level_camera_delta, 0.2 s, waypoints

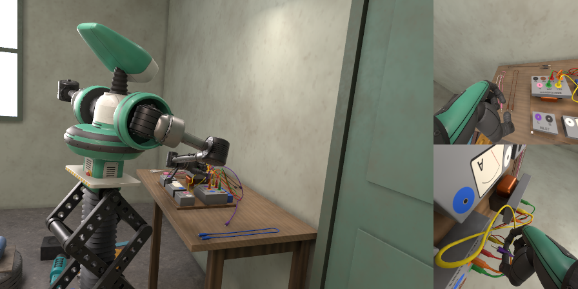R 4 423 1653, 94 33 2, -3 4 100, 0, tips 17 36 106, 22 56 109, 6 45 62, -10 43 55, -22 42 50. L -283 272 1864, 25 95 -18, -58 0 -81, 10, tips 17 -29 106, 18 -65 108, 7 -43 74, -10 -40 66, -21 -39 60. Base. Camera 545, 2 16 99, 100 -9 0

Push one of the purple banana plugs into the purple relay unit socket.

R499501501500500500501t502512493i499488492m500500500r501501500l500500500 L500501500500500501501t500501500i500499500m500499499r500499499l500500500 B500500501
